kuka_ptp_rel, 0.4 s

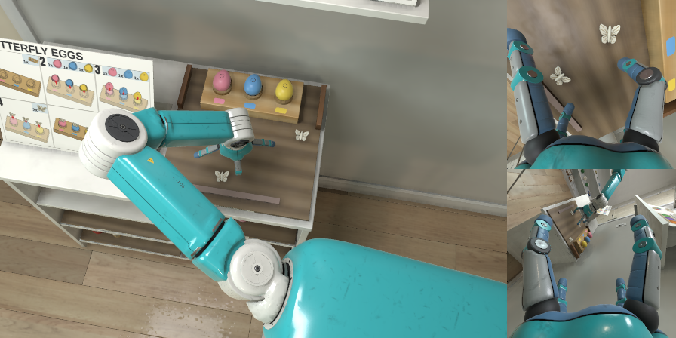R joints 46 49 -3 101 124 -84 27, 425 -189 382, -9 95 -29, 90 20 38, 126, tips 0 -73 123, 72 0 123, 0 72 123, -72 0 123. L joints 96 88 -119 125 73 -53 -95, 389 403 82, 20 9 -98, 89 41 22, 91, tips 0 54 123, 95 0 110, 0 -50 123, -96 0 109. Torso joints 440. Base. Camera -126 234 1221, 39 9 -92, 26 -97 1

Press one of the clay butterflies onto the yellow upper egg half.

R: PTP_REL {A1 -0.01, A2 0.01, A3 0.01, A4 0.07, A5 0.00, A6 0.03, A7 0.04}
L: PTP_REL {A1 -0.08, A2 -8.37, A3 3.51, A4 -5.81, A5 7.46, A6 -3.94, A7 13.24}
L: GRIP(61.2)
L: SET_thumb({thumb_x 0.0, thumb_y -10.2, thumb_z 0.1})
L: SET_middle({middle_x 0.0, middle_y 16.8, middle_z -12.3})
